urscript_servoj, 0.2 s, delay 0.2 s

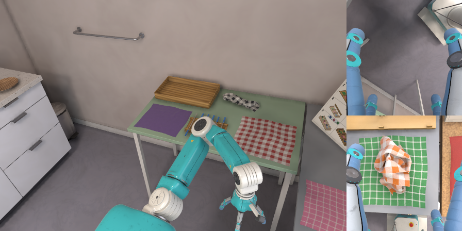R joints 106 31 -75 71 80 -78 -161, 621 -35 198, 49 8 -87, -60 -69 -40, 126, tips 0 -73 123, 95 0 110, 0 72 123, -95 0 110. L joints 117 102 -83 128 -58 98 -39, 311 356 228, 0 0 -100, 0 -100 0, 126, tips 0 73 123, 73 0 123, 0 -73 123, -73 0 123. Torso joints 327. Base. Camera 366 -174 1095, -37 69 -62, 91 41 -9
servoj([1.8565, 0.5461, -1.3029, 1.2429, 1.3886, -1.3623, -2.8017]) # right
rq_move(0) # right
set_thumb([0.000, -0.073, 0.123]) # right
set_index([0.095, 0.000, 0.110]) # right
set_middle([0.000, 0.072, 0.123]) # right
set_ring([-0.095, 0.000, 0.110]) # right
servoj([2.0467, 1.7862, -1.4547, 2.2326, -1.0097, 1.7191, -0.6780]) # left
rq_move(0) # left
set_thumb([0.000, 0.073, 0.123]) # left
set_index([0.073, 0.000, 0.123]) # left
set_middle([0.000, -0.073, 0.123]) # left
set_ring([-0.073, 0.000, 0.123]) # left
set_torso([0.327])
set_base([0.000, 0.000, 0.0000])

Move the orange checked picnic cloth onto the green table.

servoj([1.8381, 0.5580, -1.2968, 1.2641, 1.3873, -1.3487, -2.7797]) # right
rq_move(43) # right
set_thumb([0.000, -0.059, 0.124]) # right
set_index([0.095, 0.000, 0.109]) # right
set_middle([0.000, 0.058, 0.124]) # right
set_ring([-0.095, 0.000, 0.109]) # right
